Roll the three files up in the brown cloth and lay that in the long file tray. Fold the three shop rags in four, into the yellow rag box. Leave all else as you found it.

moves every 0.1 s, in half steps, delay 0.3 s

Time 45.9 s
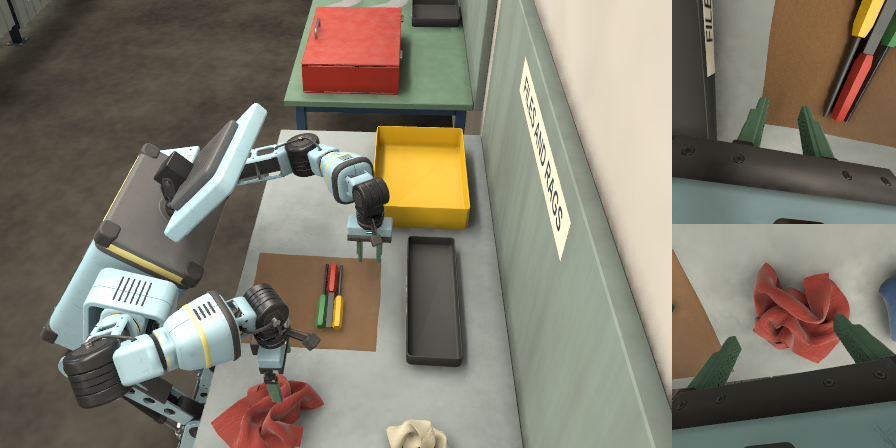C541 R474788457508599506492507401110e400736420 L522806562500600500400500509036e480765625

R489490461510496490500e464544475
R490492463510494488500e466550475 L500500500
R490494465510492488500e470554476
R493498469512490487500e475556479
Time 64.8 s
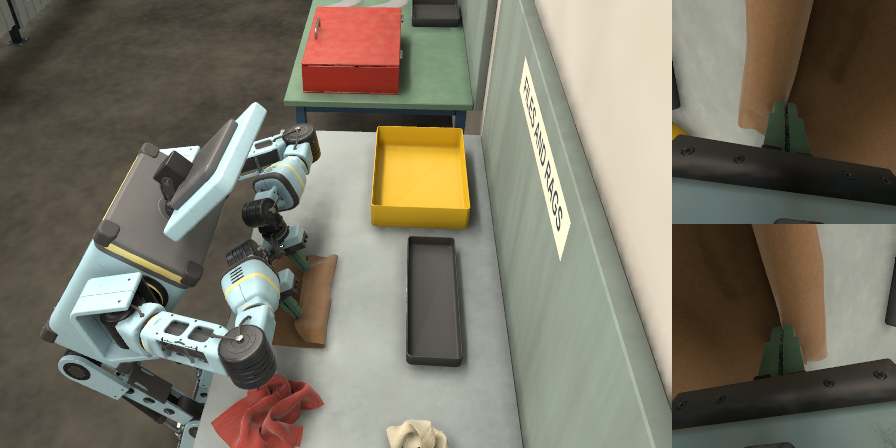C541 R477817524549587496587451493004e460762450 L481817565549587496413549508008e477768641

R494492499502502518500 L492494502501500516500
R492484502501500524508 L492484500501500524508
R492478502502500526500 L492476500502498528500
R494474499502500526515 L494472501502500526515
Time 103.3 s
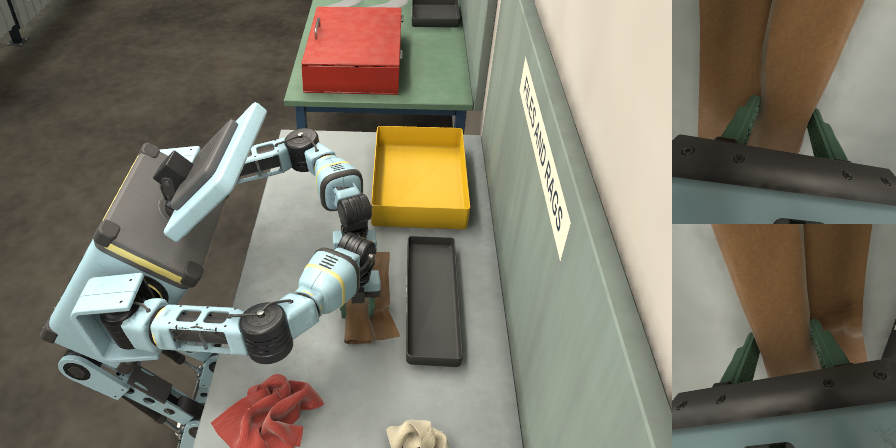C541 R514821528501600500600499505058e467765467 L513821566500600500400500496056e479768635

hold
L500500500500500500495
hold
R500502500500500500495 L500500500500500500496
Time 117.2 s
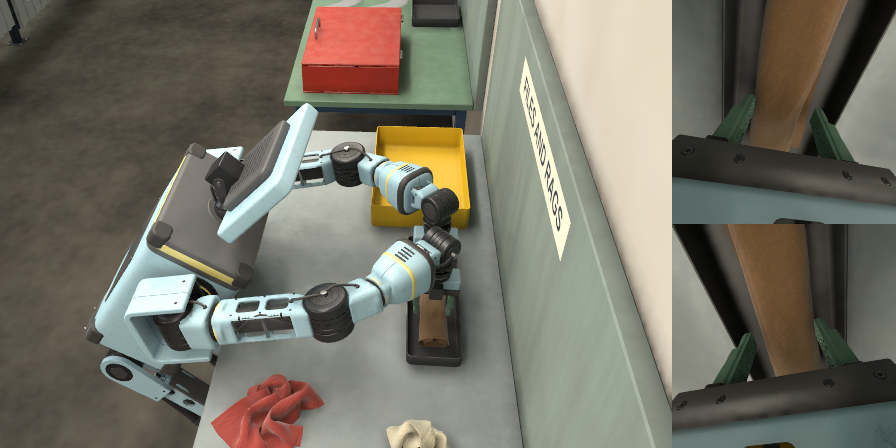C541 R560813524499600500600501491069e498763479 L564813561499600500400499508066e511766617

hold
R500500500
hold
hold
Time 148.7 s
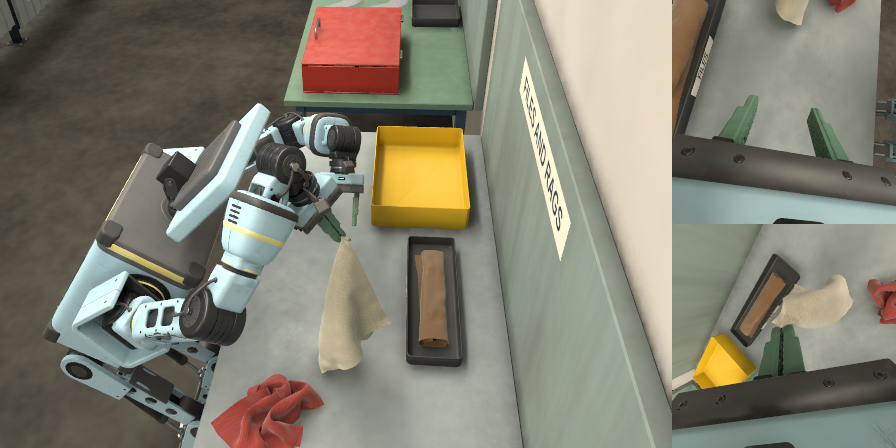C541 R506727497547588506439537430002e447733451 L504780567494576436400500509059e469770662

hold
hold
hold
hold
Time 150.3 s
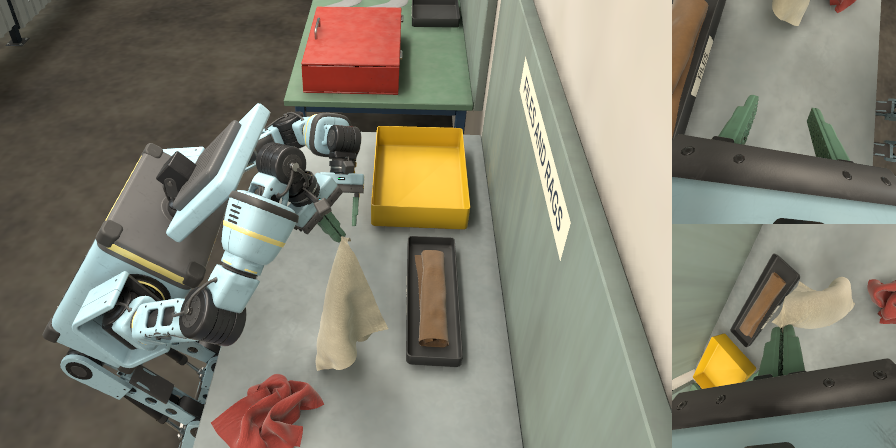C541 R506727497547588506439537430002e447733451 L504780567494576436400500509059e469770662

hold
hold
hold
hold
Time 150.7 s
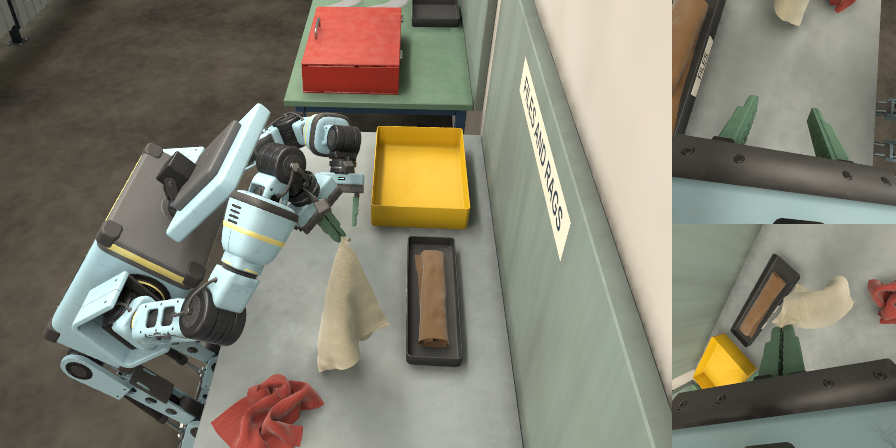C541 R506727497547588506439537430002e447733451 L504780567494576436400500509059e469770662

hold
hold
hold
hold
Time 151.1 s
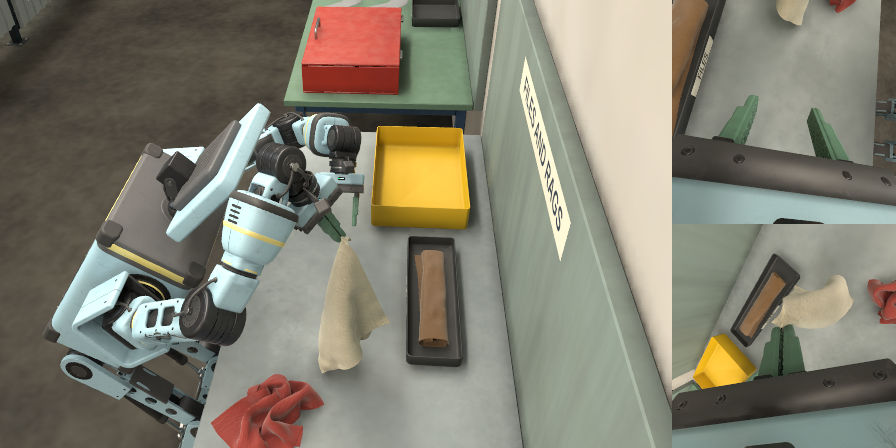C541 R506727497547588506439537430002e447733451 L504780567494576436400500509059e469770662

L509506477494500501500
L521510456490500500500
L525514447488500501500
L523512448488500501497
L524512450488500501500
L524512450488500501500e517514467
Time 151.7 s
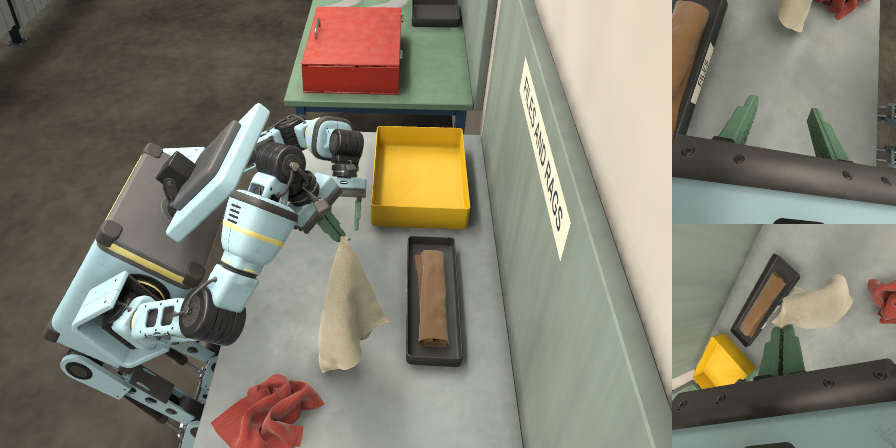C541 R506727497547588506439537430002e447733451 L507782561494573432400500509059e472773658

L524514450488498501500e516514470
L524514450488498501500e515516468
L524514450488500501500e517520464
L524510450488500501497e516518462
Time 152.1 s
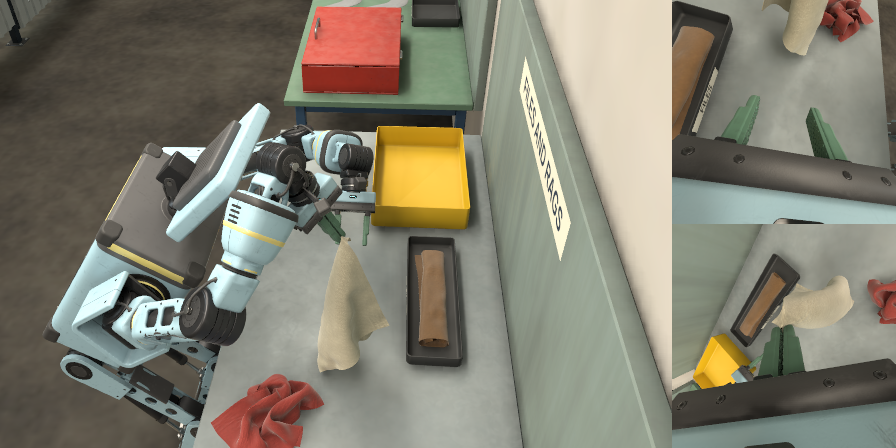C541 R505727497547588506439537430002e447733451 L512784550493567426400500509056e476776650

L523514448488500501500e514520462
L522510452488500501500e513516464
L514506472
hold
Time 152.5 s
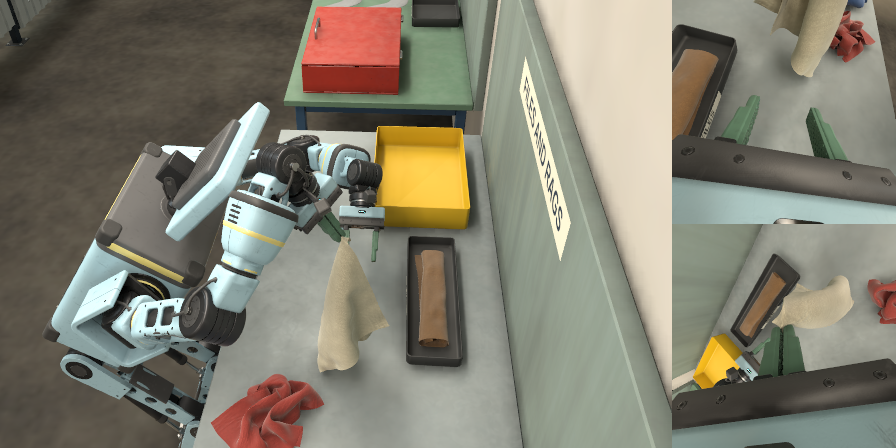C541 R506727497547588506439537430002e447733451 L517787538492560420400499509056e480780642

L500498500
L500500500
hold
hold
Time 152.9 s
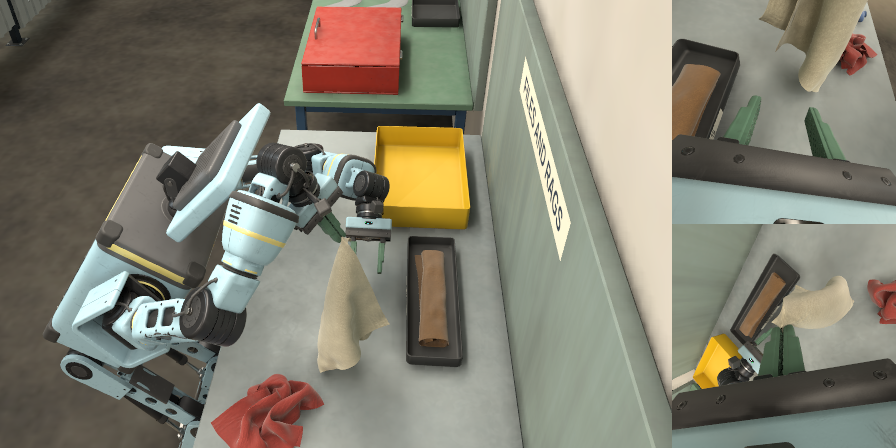C541 R506727497547588506439537430002e447733451 L519788533492556418400499509053e481781639

hold
R500492498496492501500
R500482498492484500500
R500480498489480498500
R500482498489480498500
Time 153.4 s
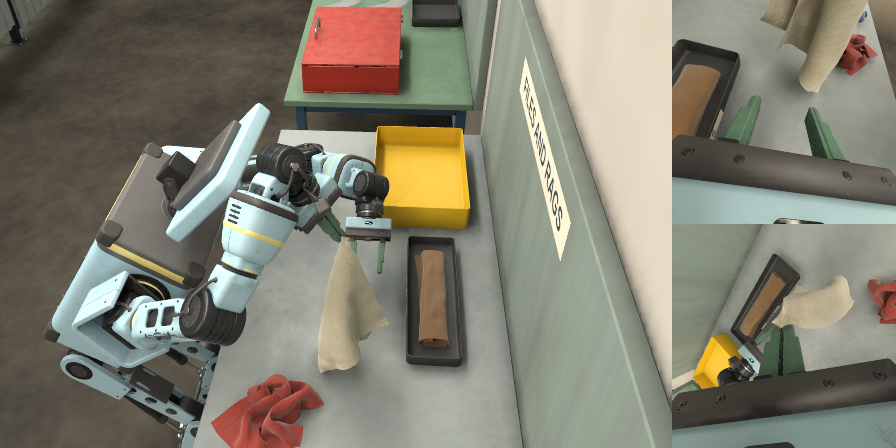C541 R506727497546588506439537430002e447733451 L519788533492556418400499509053e481781639

R500486498489480498500
R500490498489480498500
R500496498487476499500
R500500500485472497500
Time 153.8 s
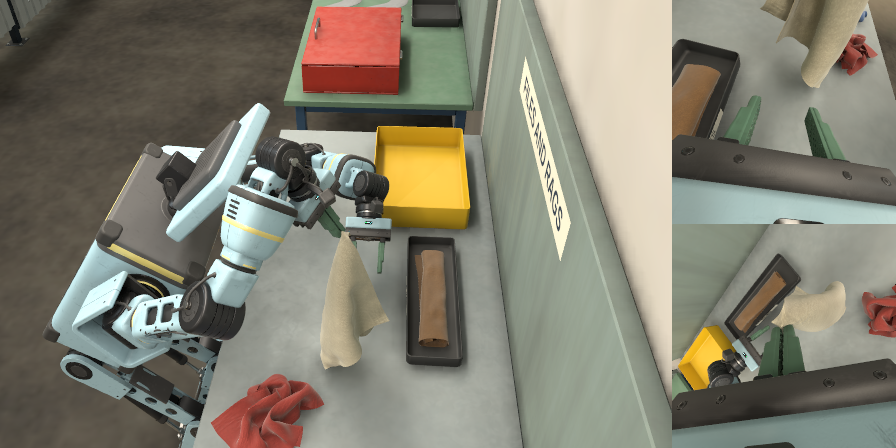C541 R505723496546588506451531419002e446731453 L519788533492556418400499509053e481781639

R500500500483472498500
R500500498484472500500
R500500498485470499500
R498500500485470497500
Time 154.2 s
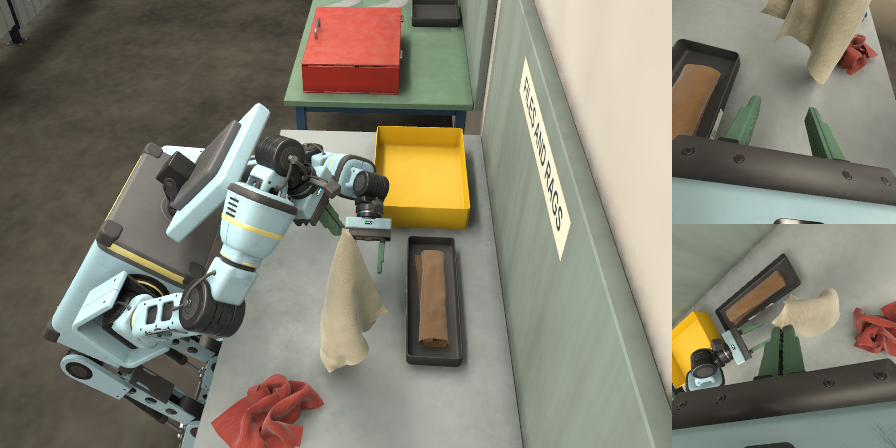C541 R505722496547588506468523408002e446731454 L519788533492556418400499509053e481781639

R498500498485472497500e495496495
R498500498485472499500
R498498500485470499500
R498500500485470499500
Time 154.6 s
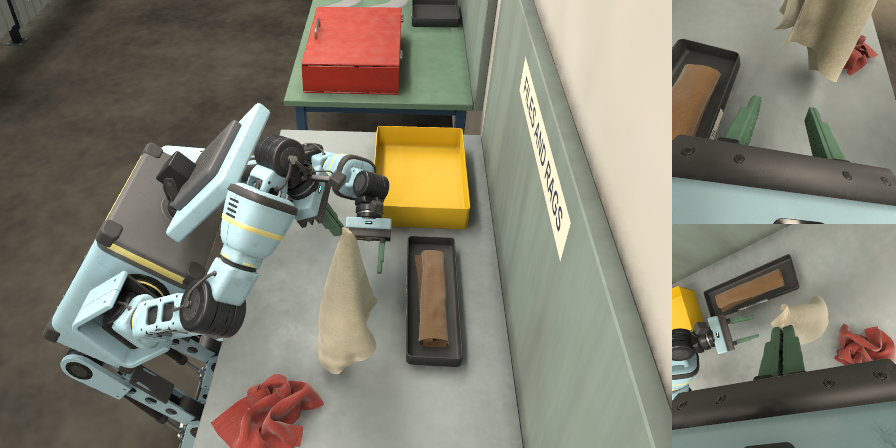C541 R505722496547588506490512401002e446731453 L519788533492556418400499509053e481781639

R500500500483472498500
R500500500483472498500
R498500500485472499500
R498500500485472499500
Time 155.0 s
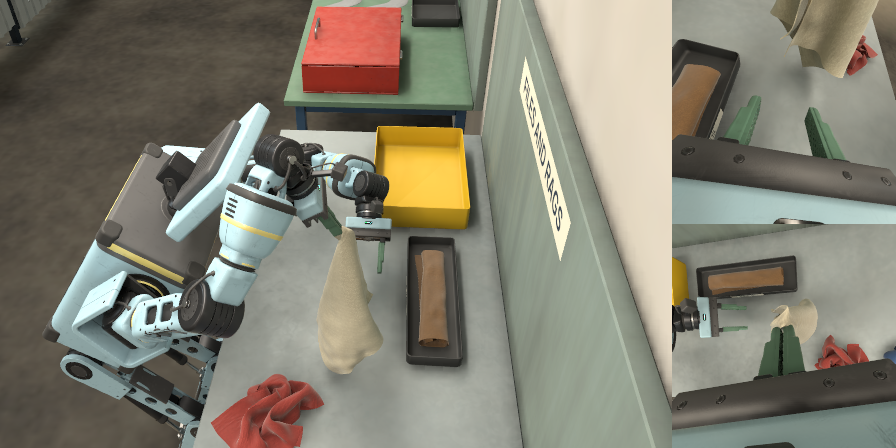C541 R505722496546588506512500401002e446731453 L519788533492556418400499509053e481781639

R500500498485470497500
R500500500485472497500
R500504500490482500500e495498497
R500508500
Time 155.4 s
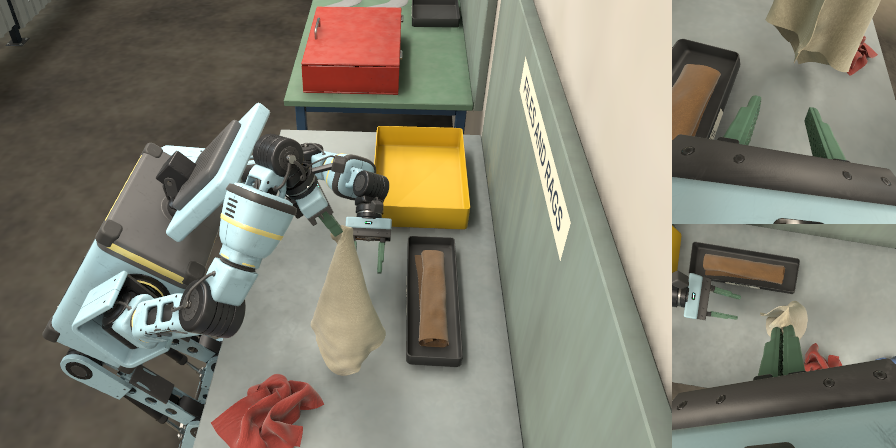C541 R504722496546588506533489406002e446731453 L519788533492556418400499509053e481781639

R500514500500498500500
R500520500500498498500
R500522500498496498500
R498522500
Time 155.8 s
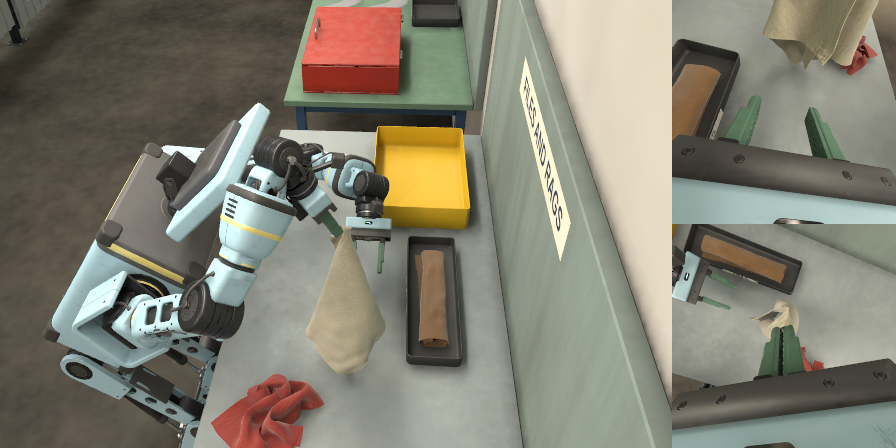C541 R504723495546589506544483412002e446732452 L519788533492556418400499509053e481781639

R498514500
hold
hold
hold
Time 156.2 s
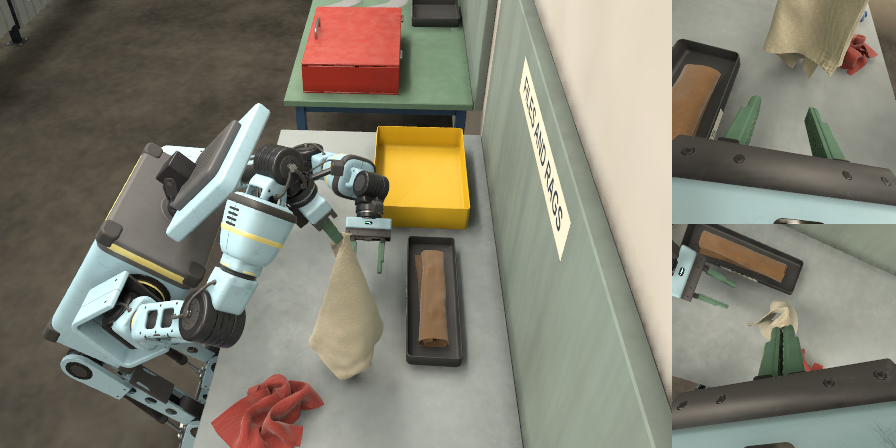C541 R504728496547588505545481413002e447735449 L519788533492556418400499509053e481781639

hold
hold
hold
hold
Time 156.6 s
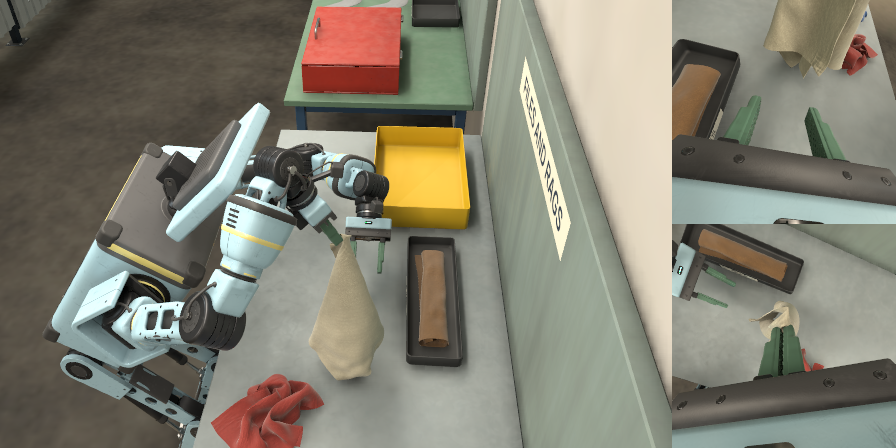C541 R504728496547588506545482413002e447735449 L519788533492556418400499509053e481781639

hold
hold
hold
hold
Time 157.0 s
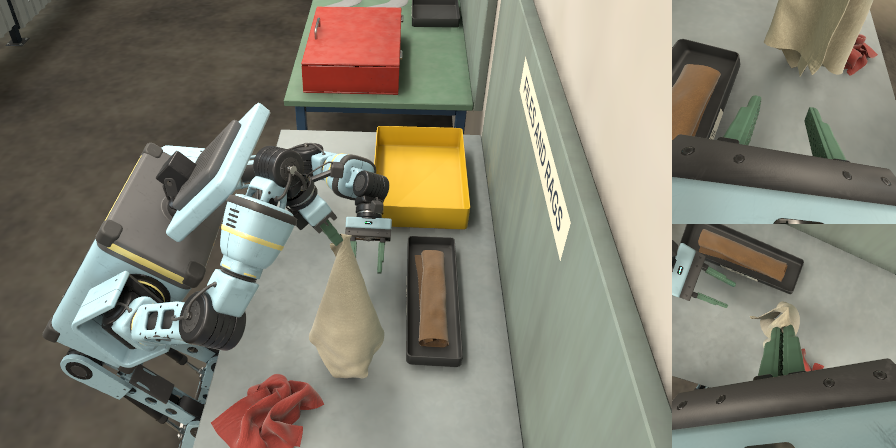C541 R504728496547588506545482413002e447735449 L519788533492556418400499509053e481781639

hold
hold
hold
hold
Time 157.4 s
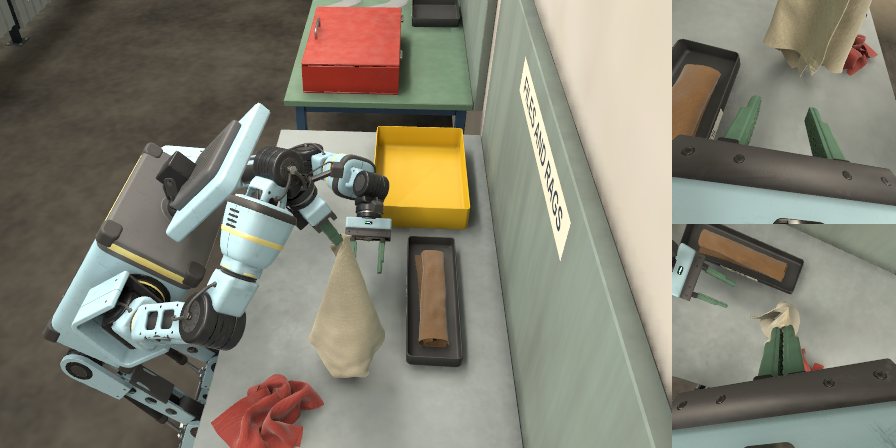C541 R504728496547588506545482413002e447735449 L519788533492556418400499509053e481781639

hold
hold
hold
hold
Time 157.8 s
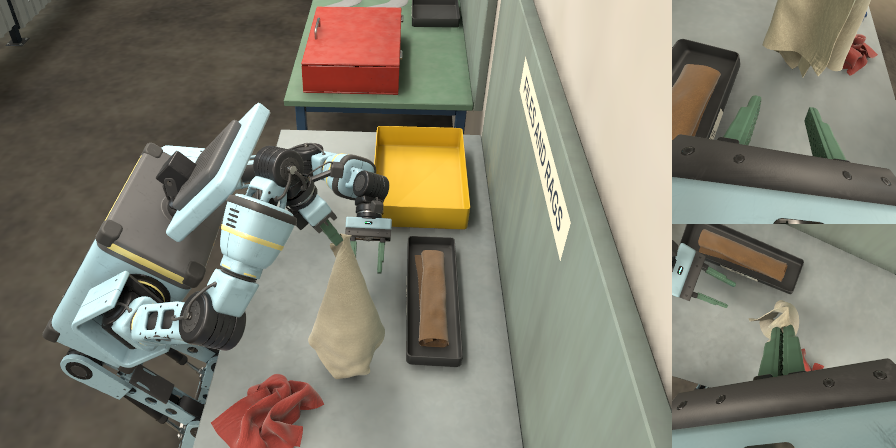C541 R504728496547588506545482413002e447735449 L519788533492556418400499509053e481781639

hold
hold
L490494492500486500500
L478488484500474500497
L471484482500470498500
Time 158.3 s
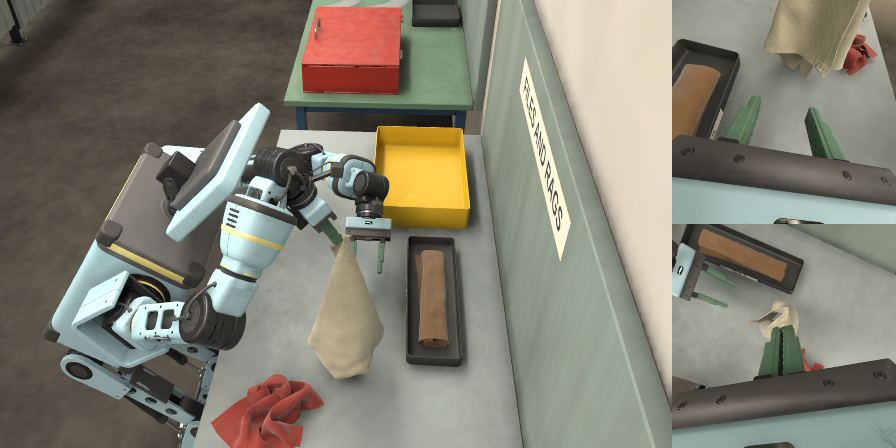C541 R504728496547588506545482413002e447735449 L519788533492556418400499509053e481781639

L474484483500470498500
L473484481500470500500
L474484483500470502497
L474484483500470502500e494448501
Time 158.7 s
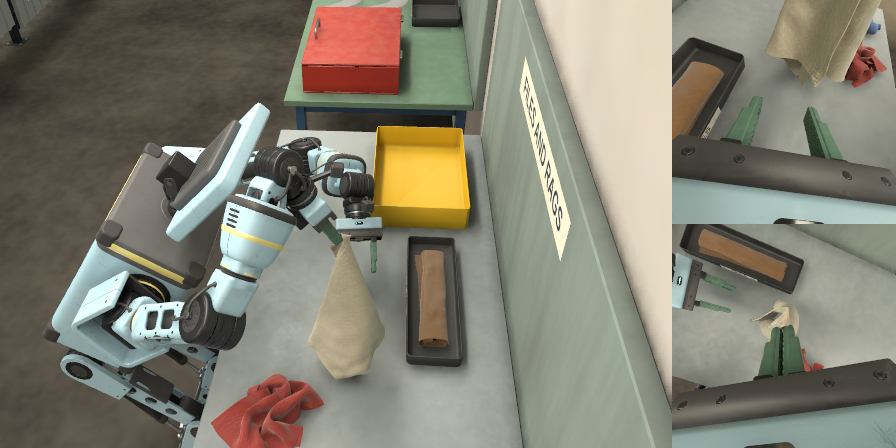C541 R504728496547588506545482413002e447735449 L515786530508556418400500490050e479776643

L474486483500470500500
L472486484500470500500
L472486484500470502497
L474486483500468502500
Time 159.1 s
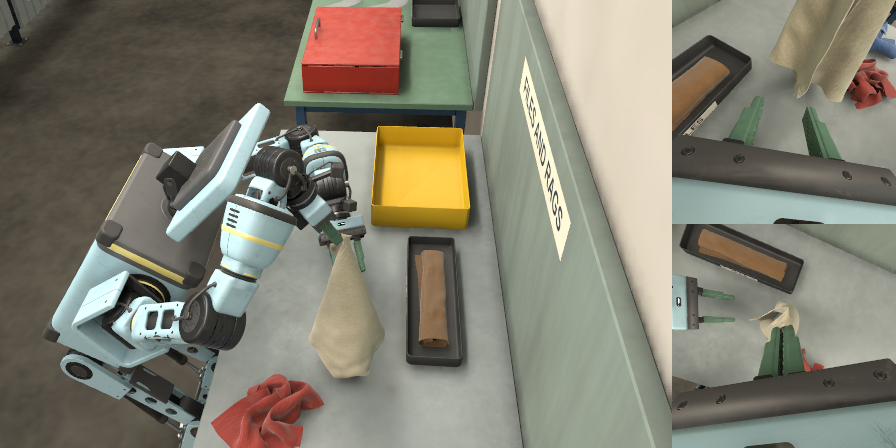C541 R504728496547588506545482413002e447735449 L509782526527556422405500468047e478765643

L476486485500470500500
L486490491500482500500
hold
hold
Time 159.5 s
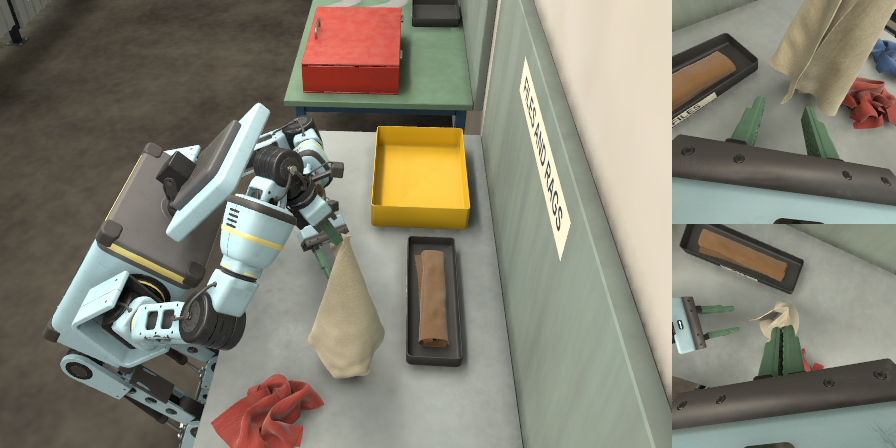C541 R504728496547588506545482413002e447735449 L503779523544556430415500447044e478758637

hold
hold
L507510494500500500493
L515522486500500500487
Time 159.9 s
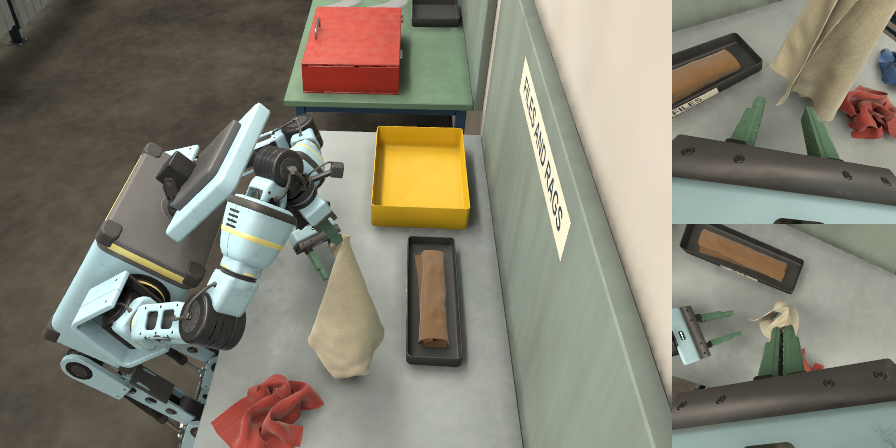C541 R504728496547588506545482413002e447735449 L502779522547556432418500443044e478757636

L517524484
L515522484
L513518485e505508487
L513516485e504504483
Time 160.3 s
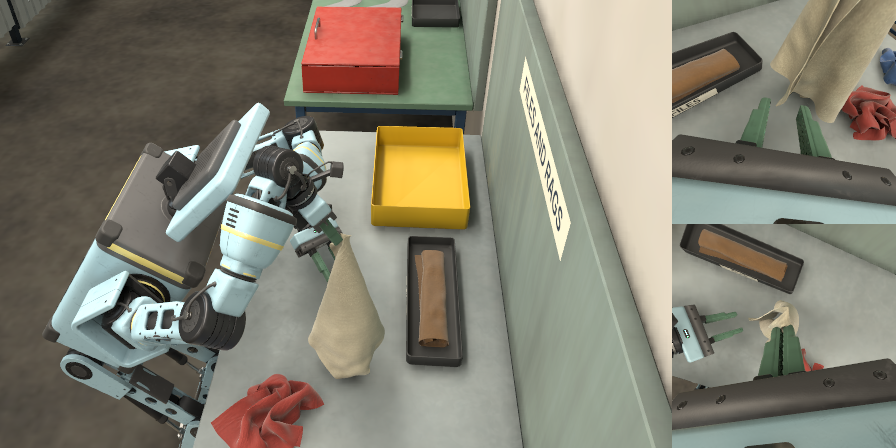C541 R504728496547588506545482413002e447735449 L504781520547556432418500443031e480760634

L513514485e504504483
L511514485
L509512486
L509510486
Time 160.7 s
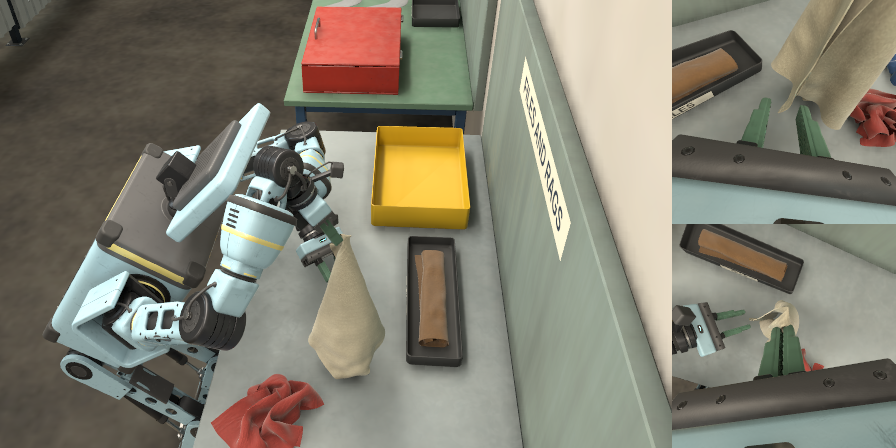C541 R504728496547588506545482413002e447735449 L507785517547556432418500443031e481761631

hold
hold
hold
L500500500
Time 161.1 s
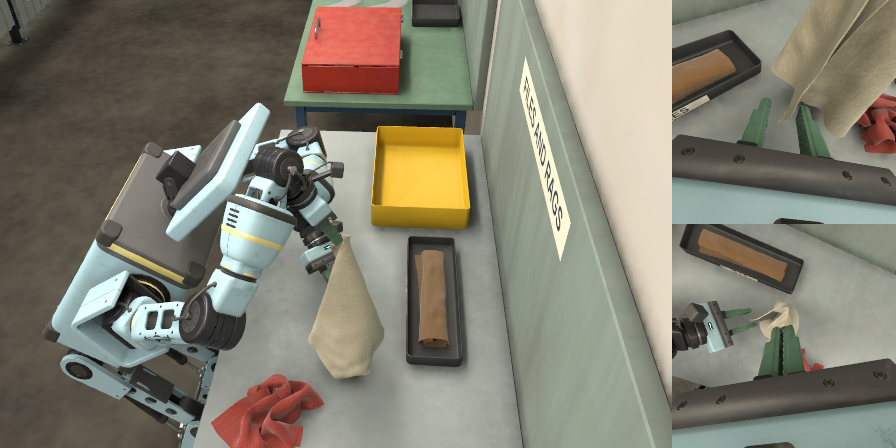C541 R504728496547588506545482413002e447735449 L509788513547556432418500443031e482763628

hold
L500500500500500500469
hold
hold
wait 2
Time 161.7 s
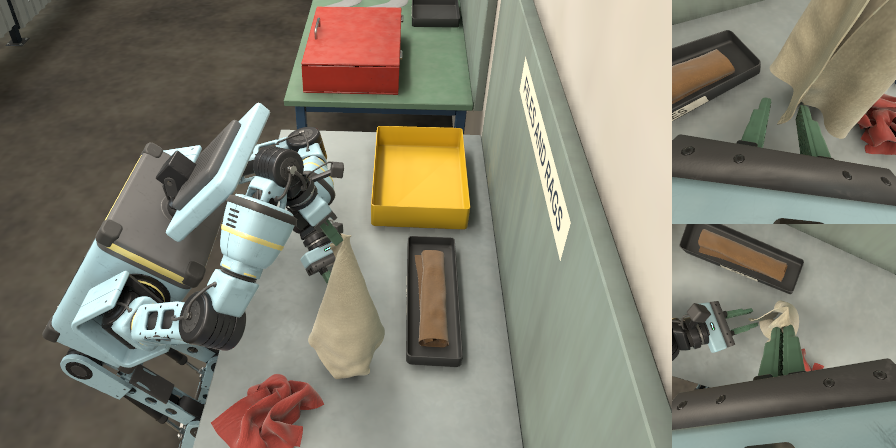C541 R504728495547588506545482413002e447735449 L509788513547556432418500443020e481763628

hold
hold
hold
hold
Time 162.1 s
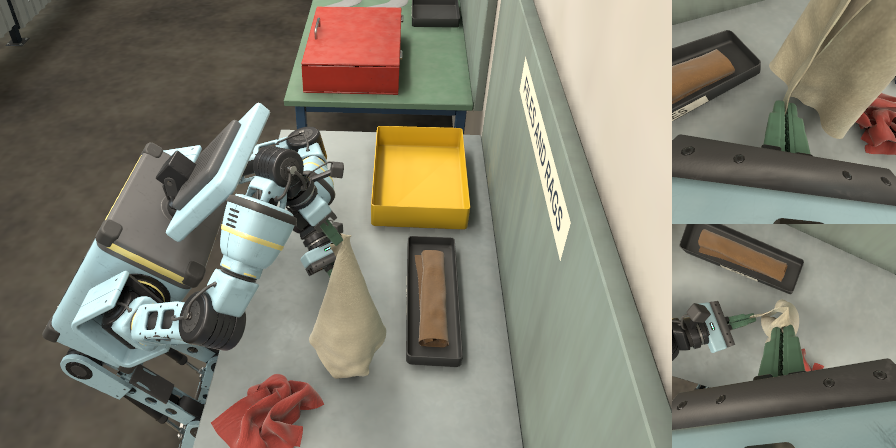C541 R504728496547588506545482413002e447735449 L509788513547556432418500443001e481763628

R501502504496492499500 L497494513508502500500
R501504506491484498500 L494488528516504500500
R502504508489482496500 L494482536520506500500
R502504508489482496500 L494480536520506500500
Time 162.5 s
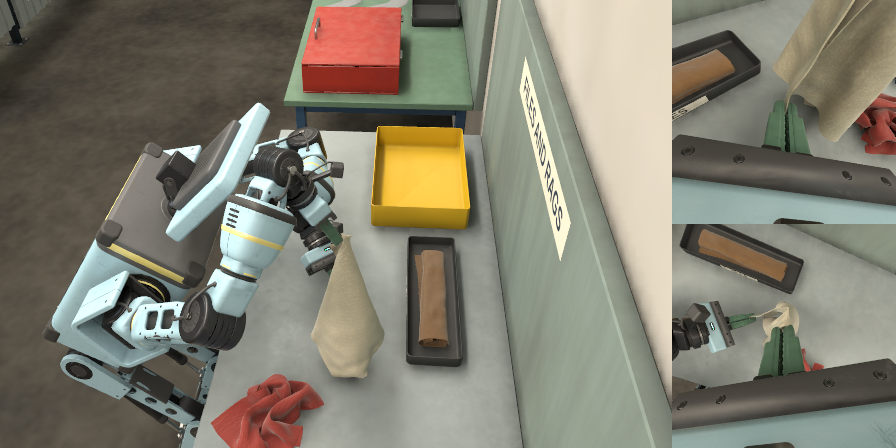C541 R504728496547588506546481413002e447735449 L508788514547557432418500443001e481761629

R502506508489482496500 L496478538520506500500
R502508510489482496500 L498476539520506500500e485466516
R502508510489482496500 L499474541520506500500e485466514
R502508510489484498500 L499472543522506499500e485470514
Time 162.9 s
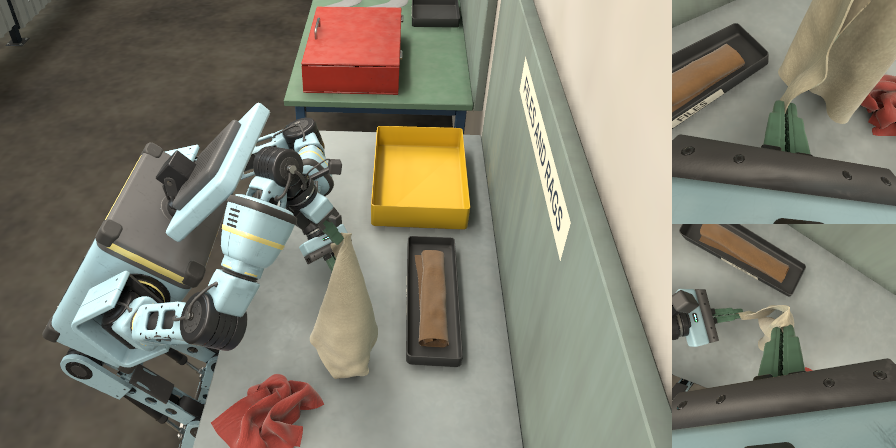C541 R505729497548587505557473422002e447735449 L507784522545566440416509447001e479755632

R502508510489484498500 L502468547524508497500e485472514
R502508510487482499500 L504464548523508495500e483470514
R502510510485482497500 L503458553525508494500
R502512510485482497500 L504456554525510494500
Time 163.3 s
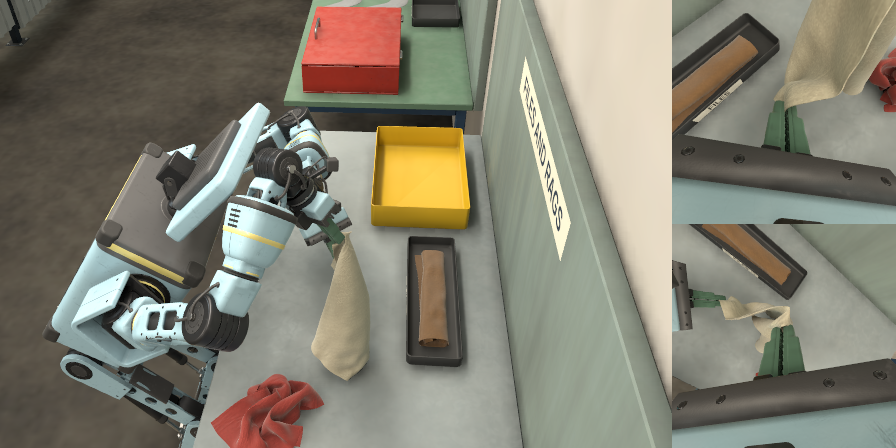C541 R505731499549587504565466433002e448736450 L507778531543575449413518453001e475748636

R502512510487482499500 L504452556525510492500
R503512512487482499500 L504450556525510492500e492488508
R501512512485482499500 L506452554527510492500e493488504
R501510514485482499500 L507456550525508494500e494488499
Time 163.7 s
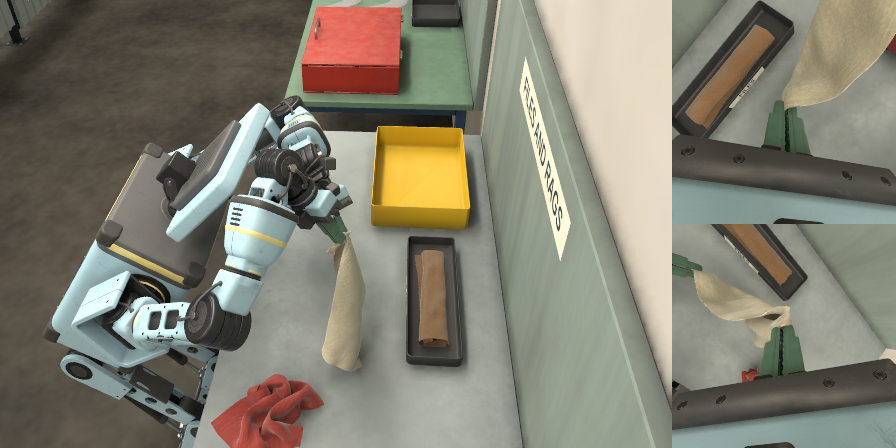C541 R506733501551586502573458446002e449737450 L508769543543581461412530464001e471742639

R503512514487482499500 L504456546523508493500e498494498
R501512514487482499500 L504458546525510492500
R501512516485484499500 L506460544523510493500
R502510518485484499500 L505460542523510493500
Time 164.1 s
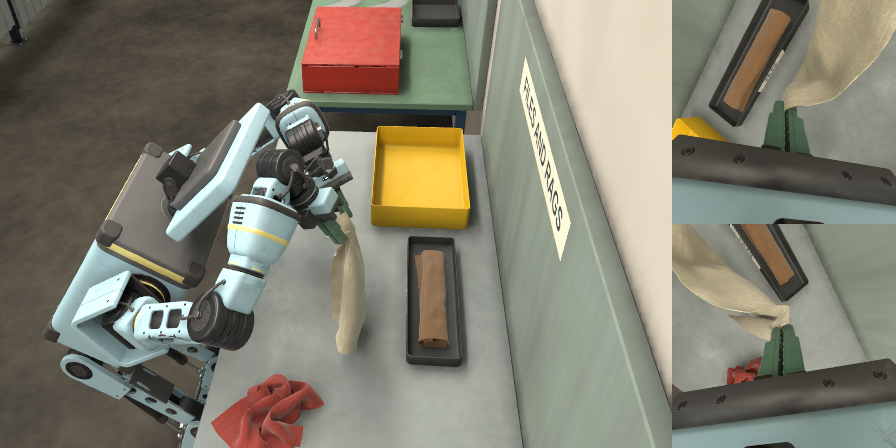C541 R506736504551586500579453462002e450737452 L509758554546585473411540477001e470740640

R502510518485484499500 L507462541523510493500
R500512518487484499500 L509462539523510493500
R500512520488484501500 L506462538523510493500
R502510520488484501500 L505464534521510493500
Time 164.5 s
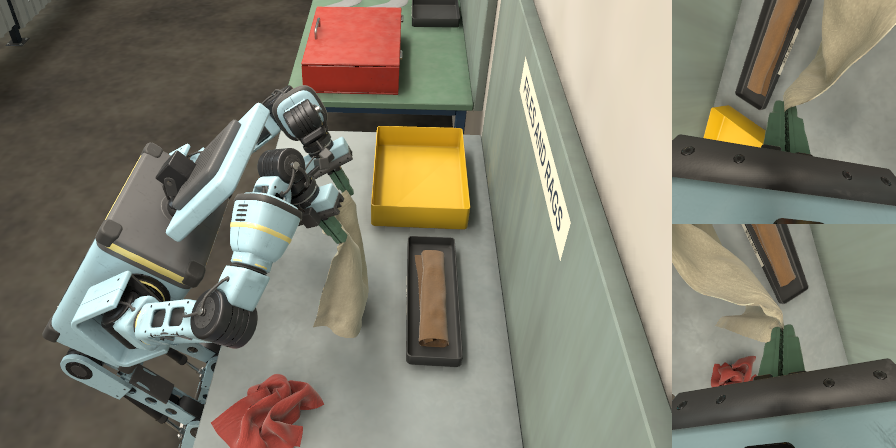C541 R507738508552585497583449477002e452737454 L511749564549586485413548492001e467736640

R501506512492490500500 L505478521513506495500
hold
hold
hold
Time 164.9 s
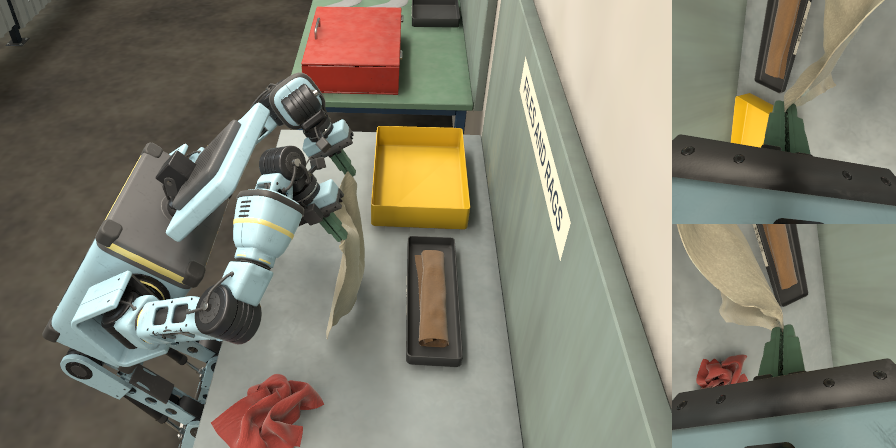C541 R507741512552585496585447492002e453737456 L512741572552585495415553507001e465732640

hold
hold
hold
hold
